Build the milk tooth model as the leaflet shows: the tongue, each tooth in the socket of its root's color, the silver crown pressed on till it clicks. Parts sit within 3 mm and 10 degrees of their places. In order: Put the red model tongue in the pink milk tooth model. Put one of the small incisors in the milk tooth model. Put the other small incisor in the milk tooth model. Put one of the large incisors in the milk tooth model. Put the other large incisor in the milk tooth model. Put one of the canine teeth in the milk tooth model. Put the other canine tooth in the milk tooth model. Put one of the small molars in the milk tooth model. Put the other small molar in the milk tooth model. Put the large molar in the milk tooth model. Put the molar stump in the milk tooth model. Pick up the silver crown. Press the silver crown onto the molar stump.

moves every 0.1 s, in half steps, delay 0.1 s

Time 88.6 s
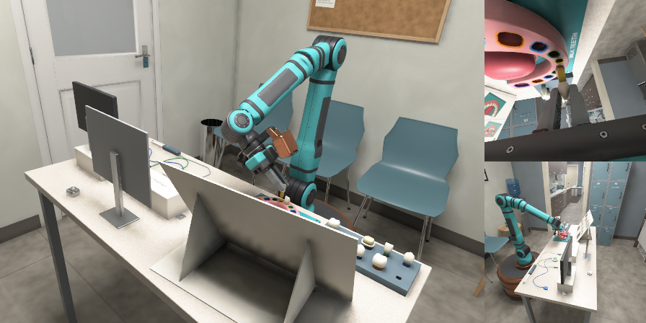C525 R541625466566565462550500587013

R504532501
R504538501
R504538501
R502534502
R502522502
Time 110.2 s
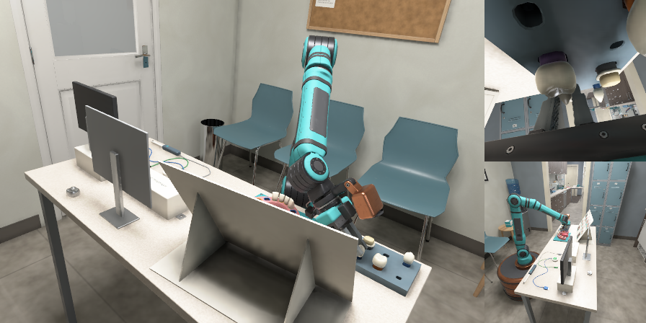C525 R584637412558564451565499576018

R497424506
R492398511498506500500
R473392531498518500500
R452406552498532500500
R433438571500542500500
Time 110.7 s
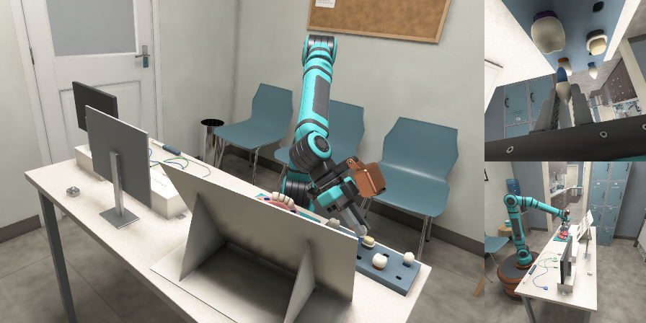C525 R582621414556564447569500573018

R426464580500548500500
R422484580500550502500
R422494582500552502500
R422500582500552502500
R423500584500552502500
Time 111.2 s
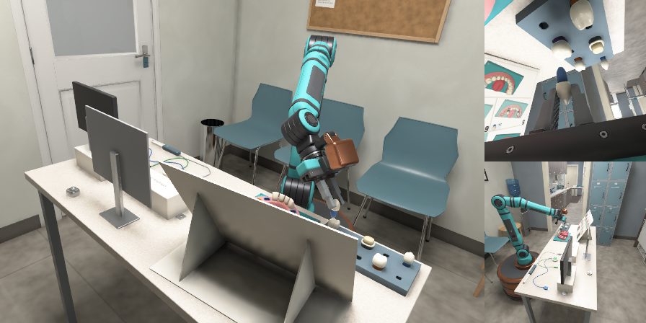C525 R566615430536564432589500546018

R422500582500552500500
R422504582502552502500
R424520580502550500500
R433538573502546502500
R452552552500532502500
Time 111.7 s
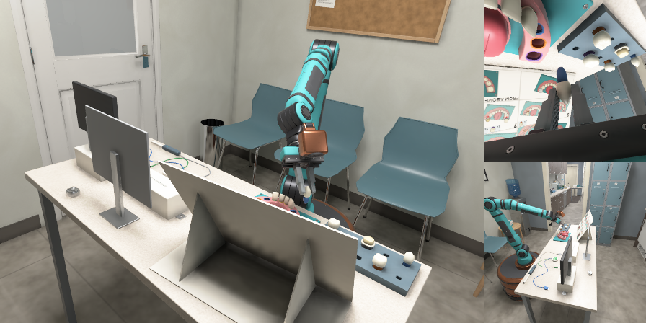C525 R551617446510564424599499513018

R471554530500520502500
R488540512
hold
hold
hold
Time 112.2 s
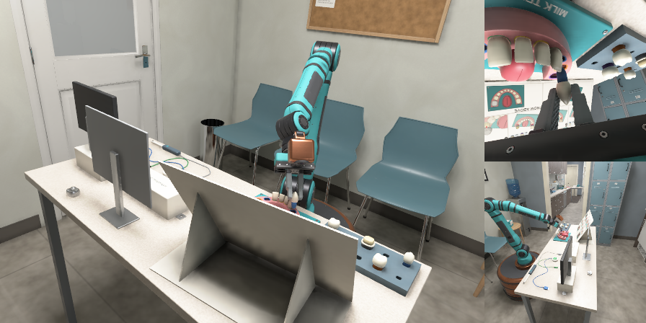C525 R546625451501564423600500501018

hold
R504508501
R504520501
R504534501
R504540503
R502538502
R502532502
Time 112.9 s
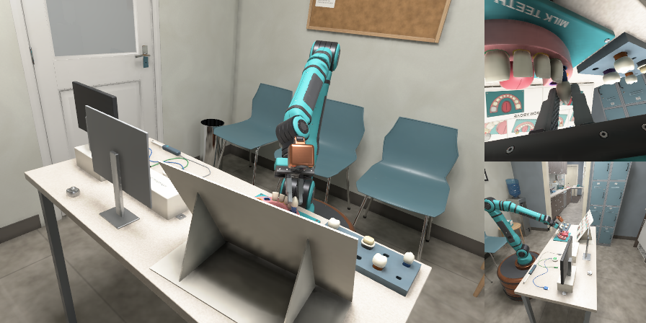C525 R546630451501564423600500501018

R502522502
hold
hold
hold
R500500500502498500511
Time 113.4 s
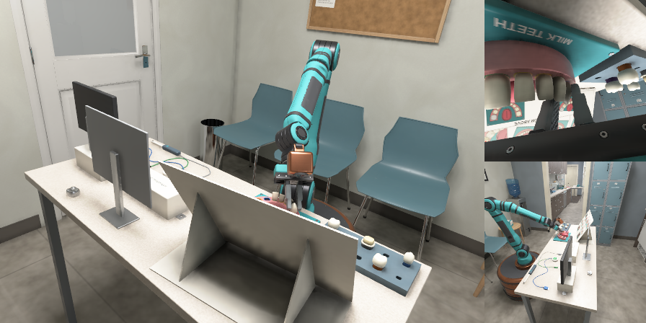C525 R546634451501564423600500501018

hold
hold
hold
R502494502
R502482502
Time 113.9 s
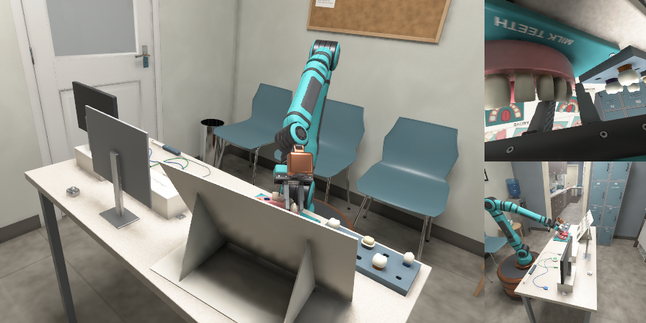C525 R546634451501564424600500502029

R504466501
R513438494500496500500
R529420484500490500500
R558424464498480500500
R584448447500470500500
